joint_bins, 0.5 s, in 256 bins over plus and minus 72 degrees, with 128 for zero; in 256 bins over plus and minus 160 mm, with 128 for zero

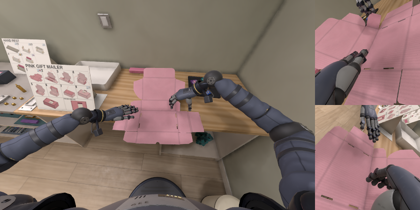R joints 58 44 -55 101 88 -72 -31, 511 -131 917, 0 0 -100, 21 98 -1, 86, tips 15 -6 125, 21 95 126, 4 96 125, -12 97 121, -28 97 106. L joints 29 66 -48 118 71 -38 -11, 463 197 843, 13 -16 -98, -61 76 -20, 31, tips 56 -104 74, 27 -146 94, 4 -153 102, -17 -145 97, -40 -123 85. Torso joints 665. Base. Head 0 49. Camera 128 0 1374, 66 0 -75, 0 -100 0

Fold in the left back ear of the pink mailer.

125 110 118 112 125 132 109 220 128 125 126 128 133 127 128 131 128 128 128 128 128 128 128 167 106 124 76 150 70 81 81 128 128 128 128 128 128 128 128 128 128 128 128 128 128 128 129 128 128 128 128 128
